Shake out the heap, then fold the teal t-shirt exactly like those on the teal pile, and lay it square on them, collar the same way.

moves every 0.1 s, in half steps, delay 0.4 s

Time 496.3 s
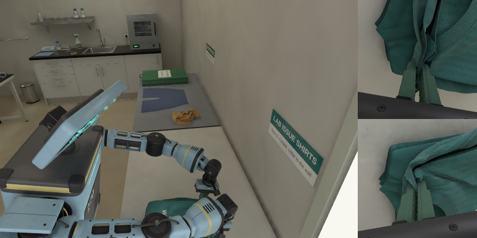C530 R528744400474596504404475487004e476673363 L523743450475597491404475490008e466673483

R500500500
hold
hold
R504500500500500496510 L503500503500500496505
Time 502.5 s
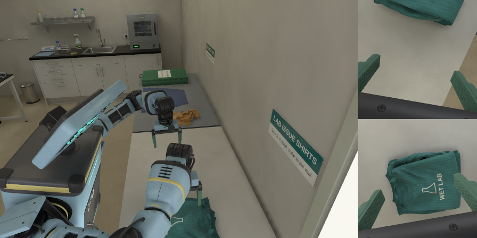C530 R500671385501600495401500488107e470629319 L482671475500600497401500488110e439636537

R505590470503502501500e489544470 L512590497502502499500
R506592473504502500500e491546473 L509594496502502499500
R507592480e492542482 L511594495502502499500
R502594484 L509598496
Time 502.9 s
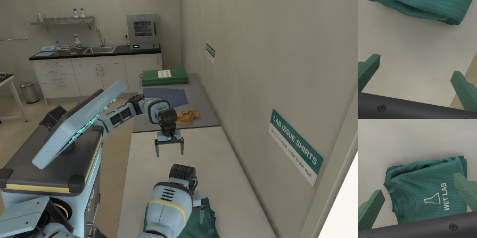C530 R501688378500600497401500490107e468639311 L485687475499600499400499490110e440643538

R502590490502500499500 L509592496
R500594496 L508596494
R500590500 L507596491
R501586502e505536511 L506594489
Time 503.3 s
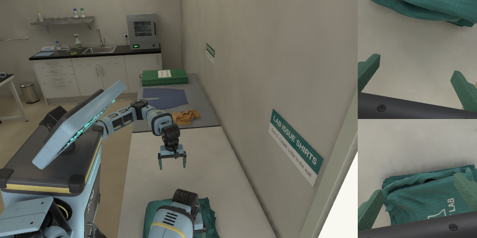C530 R502709372499600499400499491107e467649305 L487708474499600500400499492110e442651537

R500578504e505532513 L506584489500500500500
R500566504e504530514 L504572490
R500552504e503524512 L502556490
R500538504 L501540493
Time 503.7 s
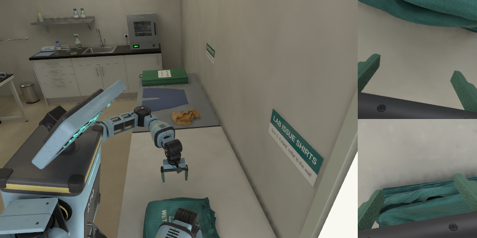C530 R502729370500600500400500491107e466659305 L489729472499600500400499492110e444661534

R499522503 L500522496
L500506500
hold
hold
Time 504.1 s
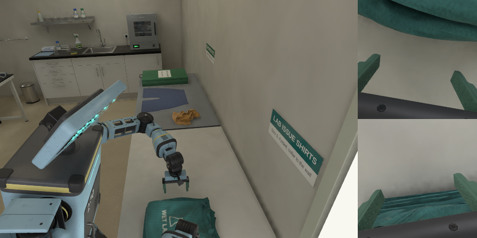C530 R502744371500600500400500491107e467665308 L490746470499600500400499492110e446669530

R498500505 L500500496
R498500512 L502500490
R499500518 L503500486
R499500522 L501500482
